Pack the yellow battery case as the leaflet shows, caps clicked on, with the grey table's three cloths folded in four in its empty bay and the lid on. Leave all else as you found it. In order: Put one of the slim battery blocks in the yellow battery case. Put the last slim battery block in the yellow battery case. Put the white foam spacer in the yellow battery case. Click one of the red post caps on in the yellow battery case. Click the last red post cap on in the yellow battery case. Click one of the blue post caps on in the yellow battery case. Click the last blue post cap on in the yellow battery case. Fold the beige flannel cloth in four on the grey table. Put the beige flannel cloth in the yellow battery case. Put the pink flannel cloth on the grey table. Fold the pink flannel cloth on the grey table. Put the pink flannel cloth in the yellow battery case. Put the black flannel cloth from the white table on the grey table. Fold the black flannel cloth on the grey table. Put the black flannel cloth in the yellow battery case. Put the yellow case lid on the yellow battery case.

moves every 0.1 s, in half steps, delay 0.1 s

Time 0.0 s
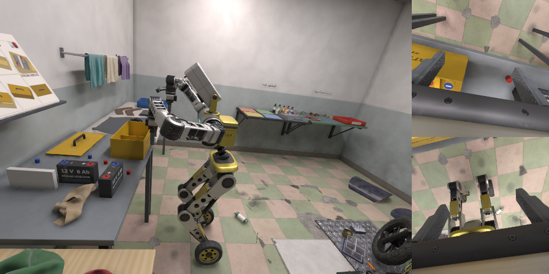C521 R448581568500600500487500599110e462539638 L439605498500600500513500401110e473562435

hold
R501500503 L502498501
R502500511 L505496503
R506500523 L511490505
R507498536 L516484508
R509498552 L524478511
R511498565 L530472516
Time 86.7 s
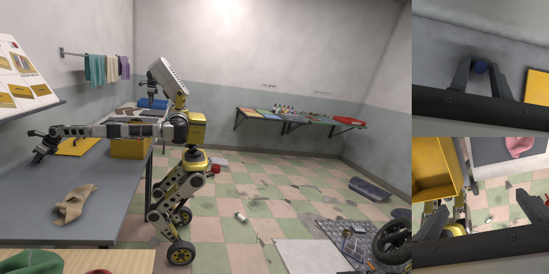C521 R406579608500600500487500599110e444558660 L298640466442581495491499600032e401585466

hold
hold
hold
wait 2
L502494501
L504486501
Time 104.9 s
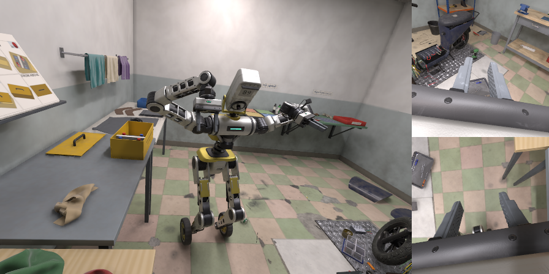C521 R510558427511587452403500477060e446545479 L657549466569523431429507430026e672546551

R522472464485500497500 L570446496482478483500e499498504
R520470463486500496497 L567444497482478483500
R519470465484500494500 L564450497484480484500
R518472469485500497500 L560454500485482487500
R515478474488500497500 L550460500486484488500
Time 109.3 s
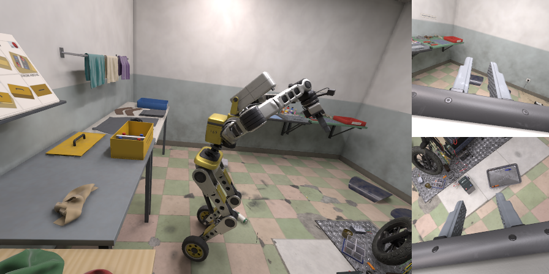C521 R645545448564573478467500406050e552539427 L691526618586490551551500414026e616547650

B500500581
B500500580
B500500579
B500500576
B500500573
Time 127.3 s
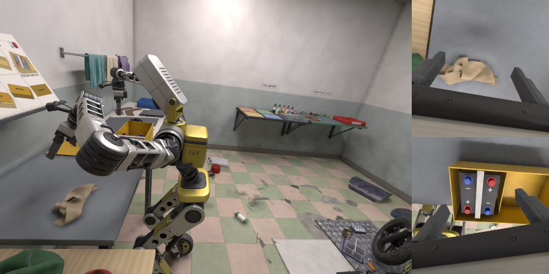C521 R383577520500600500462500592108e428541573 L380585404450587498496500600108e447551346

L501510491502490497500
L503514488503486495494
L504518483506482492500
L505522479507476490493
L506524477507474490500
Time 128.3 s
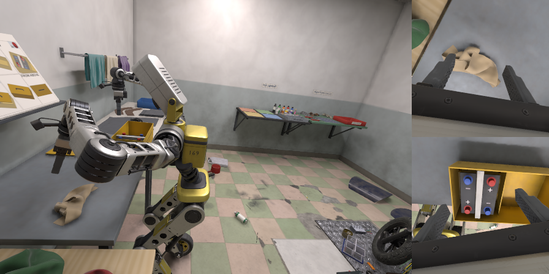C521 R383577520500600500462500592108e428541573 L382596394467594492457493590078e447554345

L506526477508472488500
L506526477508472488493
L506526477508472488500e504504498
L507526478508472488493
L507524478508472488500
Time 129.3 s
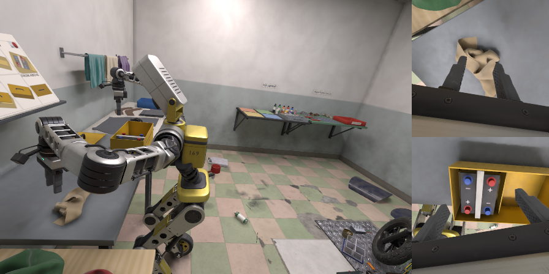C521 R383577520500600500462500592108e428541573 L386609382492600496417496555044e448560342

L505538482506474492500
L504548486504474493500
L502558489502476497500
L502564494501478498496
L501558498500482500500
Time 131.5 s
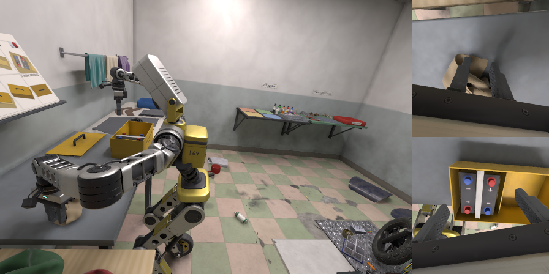C521 R383577520500600500462500592108e428541573 L388640377500600499402500520028e448570341

L502510501
L502508501
hold
hold
L501508498503500499495
hold
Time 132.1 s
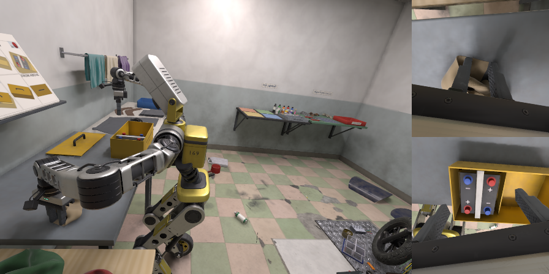C521 R383577520500600500462500592108e428541573 L388641377500600499402500520028e447570341

L500508500500500500497
L500508500500500500490
L500508500500500500497
hold
hold
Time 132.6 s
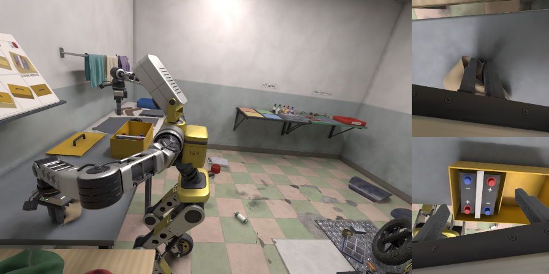C521 R383577520500600500462500592108e428541573 L388641377500600500402500520017e447570341

hold
L501508498500500500494
hold
hold
hold
L501508498500500500497
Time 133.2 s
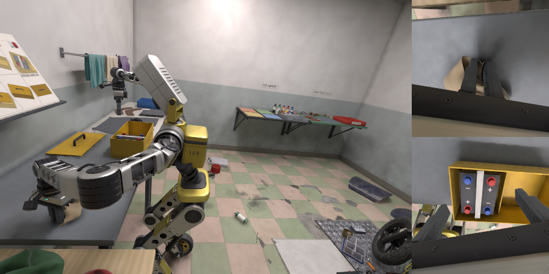C521 R383577520500600500462500592108e428541573 L388641377500600500402500520012e447570341

hold
hold
hold
L501508498500500500495
hold
hold
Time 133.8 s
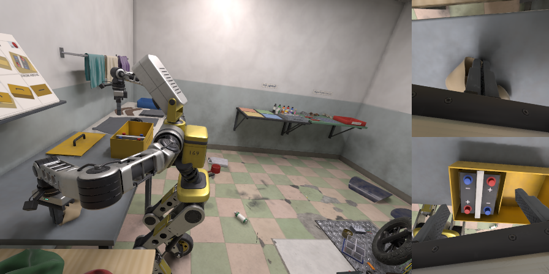C521 R383577520500600500462500592108e428541573 L388641377500600500402500520002e447570341

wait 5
L500502500
L500494500
L501478503
L499460504
L499446504
L499438504
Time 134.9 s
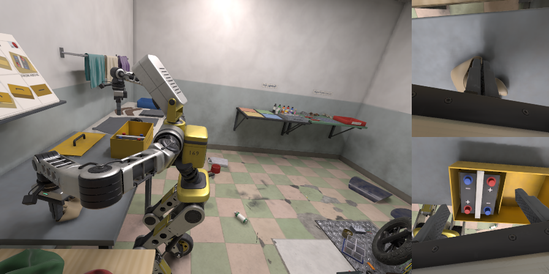C521 R383577520500600500462500592108e428541573 L388635378500600500402500520002e448569340

L500436507500502500500
L498438511496506502500
L498440518493514503500
L497440522491520503500e485468512
L498442525487524505500
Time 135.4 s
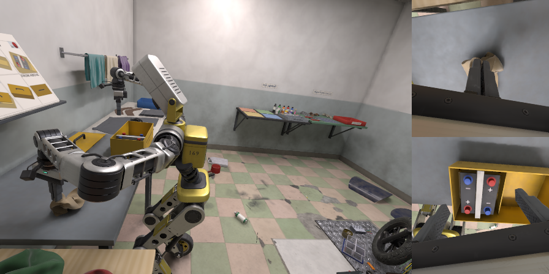C521 R383577520500600500462500592108e428541573 L388618381498600496404499528002e448565341

L498444528486526507500
L498444528486526507500
L495442528487526505500
L495444528487526505500
L495444528486526507500
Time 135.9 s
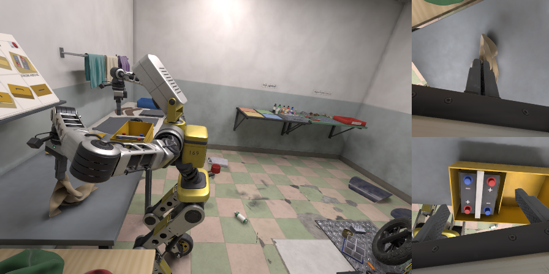C521 R383577520500600500462500592108e428541573 L387601389489598484414499551002e443556345

L494446530486526510500e490462522
L493446532487526513500
L492448530487526513500
L492450530487524513500
L490450532487524515500
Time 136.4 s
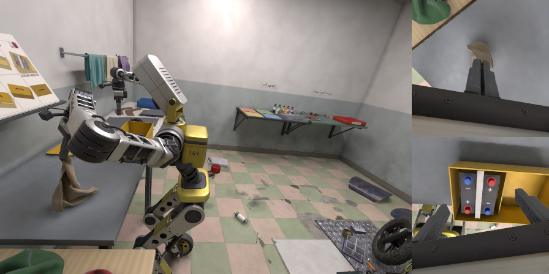C521 R383577520500600500462500592108e428541573 L385586397474593476429499571002e440546351

L489450534487524515500
L489450534488524514500
L490452532488524514500
L492458526491520513500
L493464522492516512500
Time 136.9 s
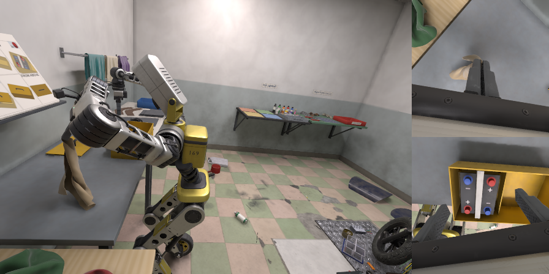C521 R383577520500600500462500592108e428541573 L383574406457586473446499584002e438539357

L494476516494512508500e505482511
L498488511495508504500e504488508
L499494504
hold
hold
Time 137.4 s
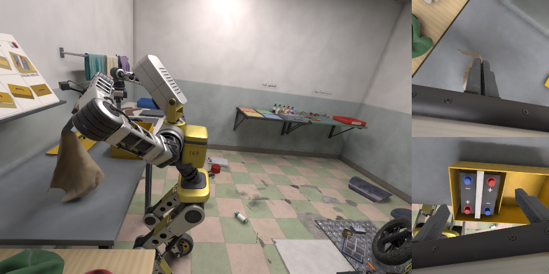C521 R383577520500600500462500592108e428541573 L381568409449582473454500589002e439536360

hold
hold
hold
hold
hold
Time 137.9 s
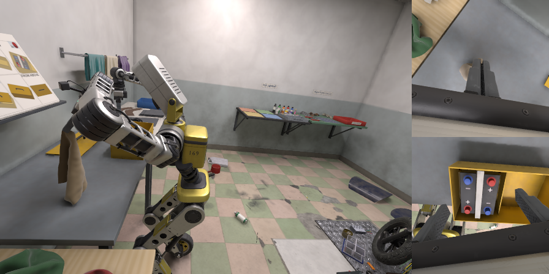C521 R383577520500600500462500592108e428541573 L381568409449582473454500589002e439536359

hold
R502502494499498502500
R504506486499496502492
R508510477498490503500
R513514466497486505478
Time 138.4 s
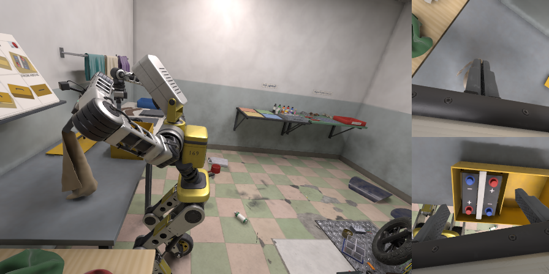C521 R383578518499600500460500591100e428541573 L382568409449582473454500589002e439536359

R519518450494482508500
R522522438492476509485
R524526432492474509500e489494488
R526528429491474511485e488490482
R527528427492472512500e485492480 L500500500
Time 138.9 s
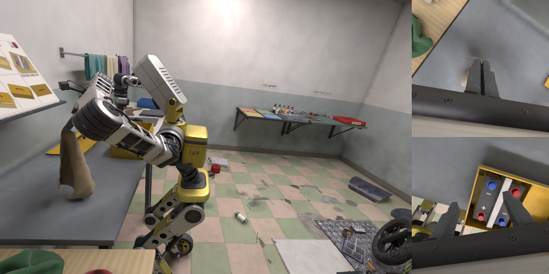C521 R389584502491599493441501581057e426541571 L381568409449582473454500589002e439536359

R525528427491472511492e481496478 L500498500501500503500
R521530430489472509500 L498490499498500506500
R517534435488472511497 L499480497494500508500
R514538440485474512500 L498470496492502512500
R512540443483476510497 L498464496493502514500
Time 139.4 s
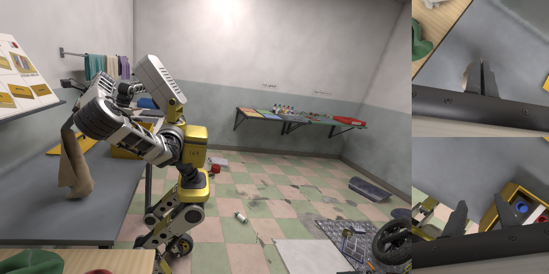C521 R395593483484597480422500562045e420540565 L381565409445579471454500589002e440535360

R510538446484476509500e479512488 L498464496493500514500
R509534451486478507500 L498466496493500514500
R508528460488482507500 L498472496494500513500
R506522470491486506500 L498480496496500509500
R502514479494490506500 L498486499496500507500
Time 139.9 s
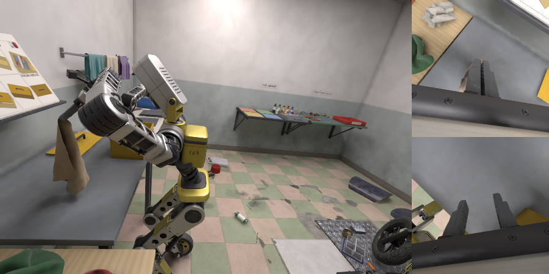C521 R398602469483592465411500545042e414544561 L381556408436569467454500589002e442533360

R501510488496494502497 L500490500
R502504494497498501497 L500494500499500502500
hold
hold
hold
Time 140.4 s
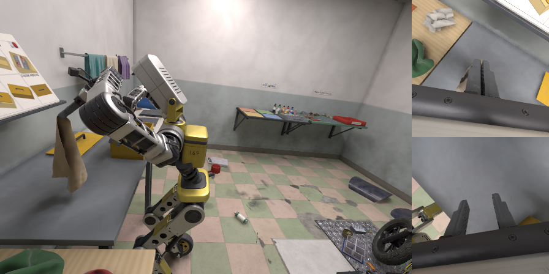C521 R398604467482591461409500542039e412545560 L381554408434567466454500589002e442532361

R499500502
hold
hold
hold
hold
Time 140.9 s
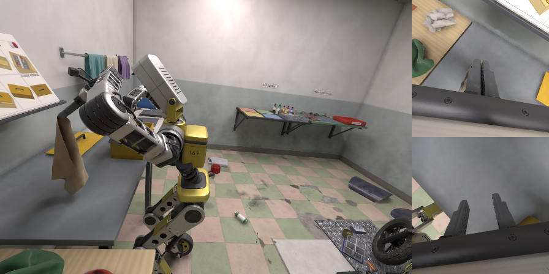C521 R398604467482591461409500542039e412545560 L381554408434567466454500589002e442532361

hold
hold
hold
hold
hold
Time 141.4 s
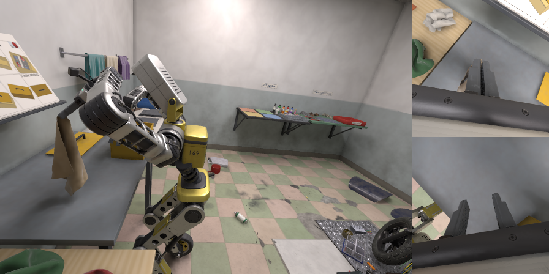C521 R398604467482591461409500542039e412545560 L381554408434567466454500589002e442532361

hold
hold
hold
R500500500500500500503
R502500501 L502500501501498498500
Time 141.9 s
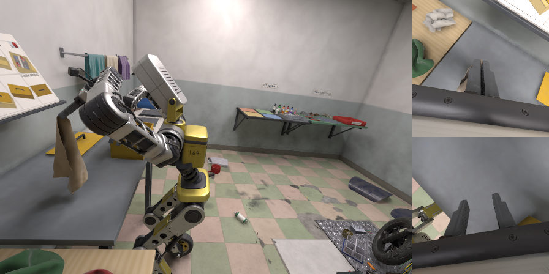C521 R398604467482591461409500542039e412545560 L381554408434567466454500589002e442532361

R501498503 L501500503503494499500
R500496507 L503500507504490498500
R501494510501500498506 L503500509506488494500
R504492512 L505500513510484492500
R503492514503502499504 L507500514511478491500
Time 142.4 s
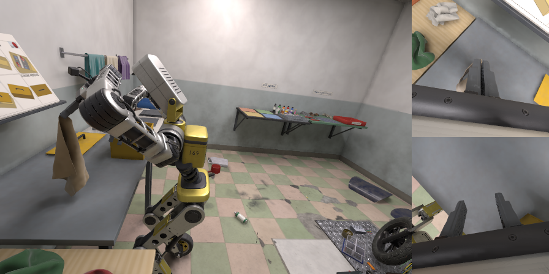C521 R398603469483591462409500542048e413545561 L381554409439570463447498585002e441530363

R503492517 L506498516511476491500e490480532
R503490517500500500504 L506498516511476491500e498476532
R503490517500500500500 L508498517513476492500e497478529
R503490517501502498505 L508498517513476492500e493484529
R503492517 L506500516511478491500e497482529
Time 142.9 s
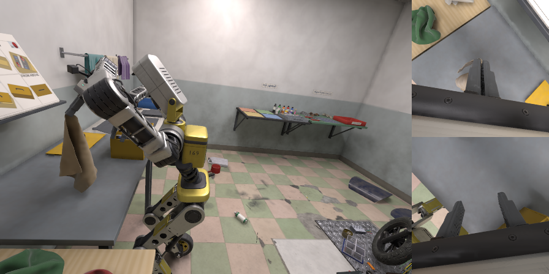C521 R399600473483591463410500543061e416546565 L383554414455580460429494570002e439525371

R502492516503500499504 L506500516511478491500e503478531
R503490517 L507498519513476492500
R503490517501502498504 L507498519513476492500
R503492517501502498500 L507498519511476491500
R502490516503500499505 L508498517511476491500
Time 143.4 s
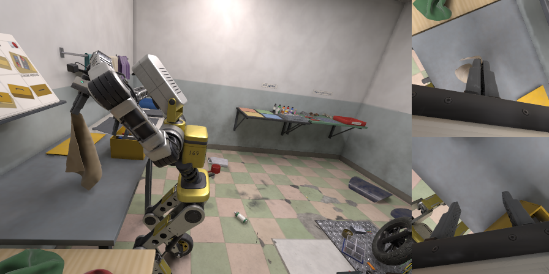C521 R400597478483592464410501544069e419546569 L385553419471587461414494551002e438521379

R502490516 L508498517511476491500e498488525
R502490516500502500504 L507498519511476491500e505484528
R503492517 L505498521513476492500e502488526
R503492517503500499504 L507498519513476492500
R502492516 L507498519512476493500
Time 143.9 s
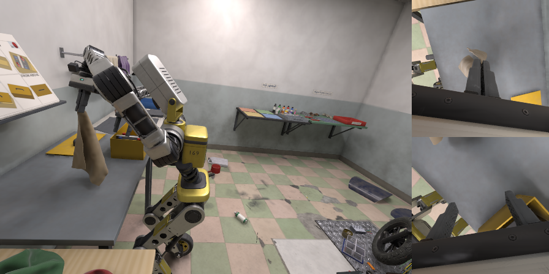C521 R401595483483592466410500544082e422547572 L387553424488593467404498529002e437518386

R502492516501500498504e515498510 L505500521512476496500
R502492516 L503500524511476498500
R503492514500500500504 L503498524512476501500
R501494513 L503498524511474502500
R501494513500498500505 L503498524511474502500
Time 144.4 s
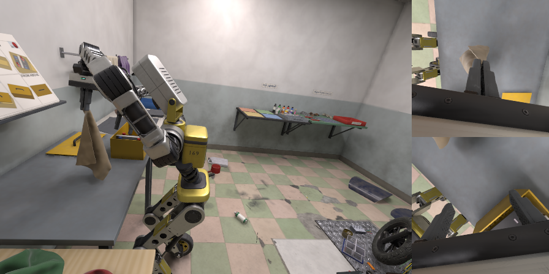C521 R401593487484593466410500544090e426547575 L388552430497597476400498506002e435518390

R502494516 L502500526512474501500
R502494516500500500504 L502500526513474502500
R501494513 L503500524512474503500
R501494513500498500504 L503498524511476502500
R500494514 L502498526512476501500
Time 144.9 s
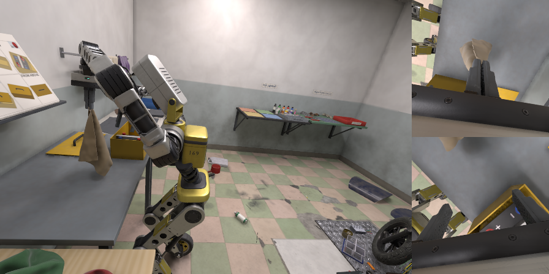C521 R402591491484593466410500543103e428549578 L389552437500599486402497481002e435517392

R500494514500498500504 L502498526512474501500
R501494513 L502498523511474502500
R503494514 L502498523511476502500
R502496511 L501500520509480501500
R502496508500498500503 L502500516507484500500
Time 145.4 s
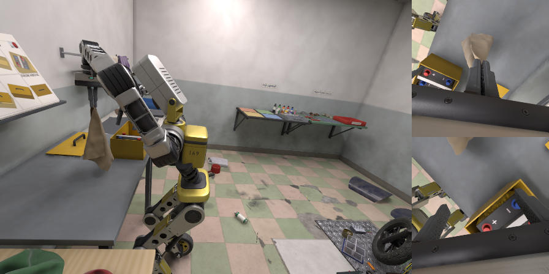C521 R402589494484593466409500542107e431551581 L390552444500600496409499458002e436516394

R500498507 L501500510506488502500
R499498504 L500500507504492501500
hold
L499500502500500500500
L500500500
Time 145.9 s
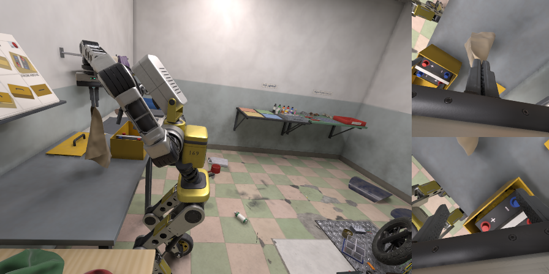C521 R402589496485593466409500541110e432552582 L390552446500600500413500451002e436516394

hold
hold
hold
hold
hold
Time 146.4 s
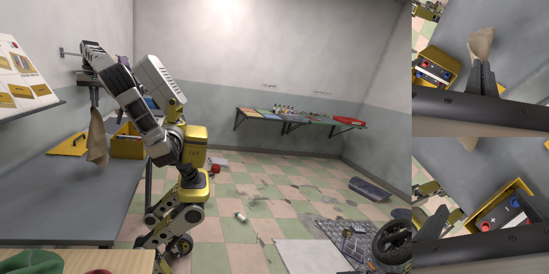C521 R402589496485593466409500541110e432552582 L390552446500600500413500451002e436516394

hold
hold
hold
hold
hold
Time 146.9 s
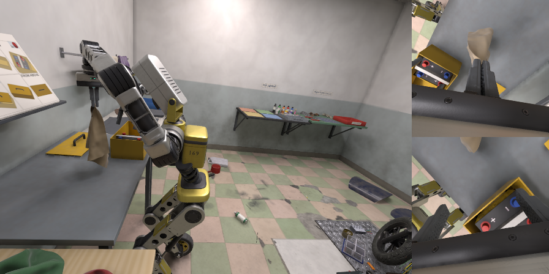C521 R402589496485593466409500541110e432552582 L390552446500600500413500451002e436516394

hold
hold
hold
hold
hold
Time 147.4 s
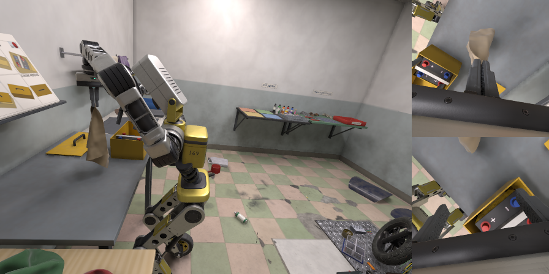C521 R402589496485593466409500541110e432552582 L390552446500600500413500451002e436516394

hold
hold
hold
hold
hold
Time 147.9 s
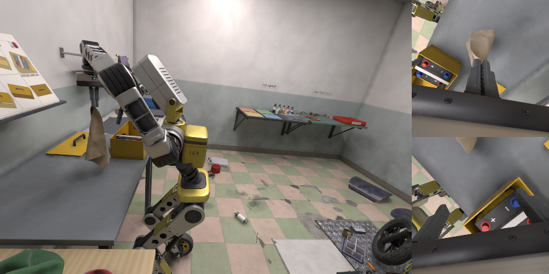C521 R402589496485593466409500541110e432552582 L390552446500600500413500451002e436516394

hold
hold
hold
hold
hold
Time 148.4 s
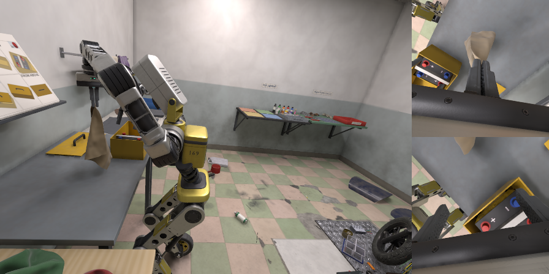C521 R402589496485593466409500541110e432552582 L390552446500600500413500451002e436516394

hold
hold
hold
hold
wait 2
R502502494500502500497
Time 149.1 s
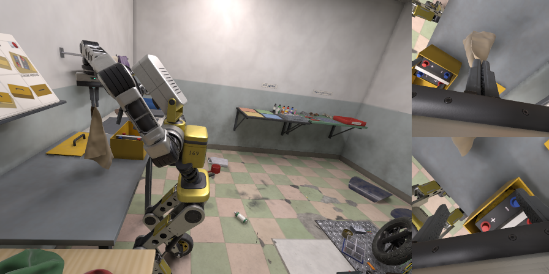C521 R402589496485593466409500541110e432552582 L390552446500600500413500451002e436516394

R503502485500506500487
R505504472499510502500
R506504458496514502484e485470476
R510506446496518502500
R511508437496522502484
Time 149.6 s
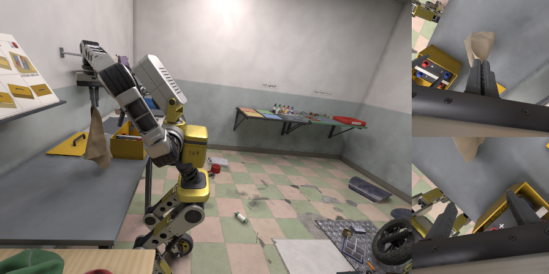C521 R403590488480592466413500550081e429548578 L390552446500600500413500451002e436516394

R512510431495524504500
R514510430495524504484e475446433
R512510431495522504500e481446427
R510510435494522506493e485452425
R503510442489522509500e491460434
